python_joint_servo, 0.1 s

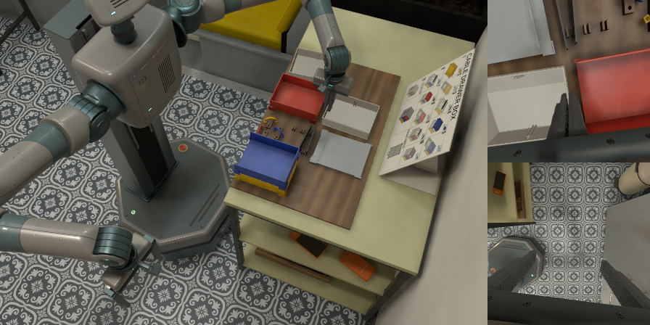R joints -7 114 10 114 113 -82 26, 442 -510 261, 0 0 -100, 0 -100 0, 128. L joints 80 61 -90 107 -97 83 -36, 560 375 37, 0 0 -100, -99 -12 0, 2. Torso joints 666. Base. Camera 881 -627 1439, -29 40 -87, 85 52 -4
right.servo_j([-0.123, 1.989, 0.166, 1.989, 1.965, -1.432, 0.451])
right.gripper.move(0.128)
left.servo_j([1.395, 1.057, -1.565, 1.869, -1.701, 1.455, -0.635])
left.gripper.move(0.002)
torso.move(0.666)
base.move(0.000, 0.000, 0.000)

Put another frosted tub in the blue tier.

left.servo_j([1.404, 1.059, -1.561, 1.874, -1.695, 1.467, -0.633])
left.gripper.move(0.000)
